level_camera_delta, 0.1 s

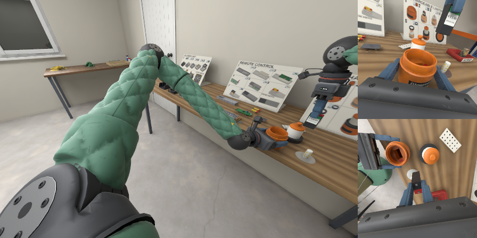R 525 247 416, 7 99 -10, 84 0 54, 21. L 438 383 442, 95 16 27, 27 0 -96, 83. Base. Camera 425, 0 54 84, 100 1 0

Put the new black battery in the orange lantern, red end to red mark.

R444504519500493500479 L499500501500500501490 B500500500
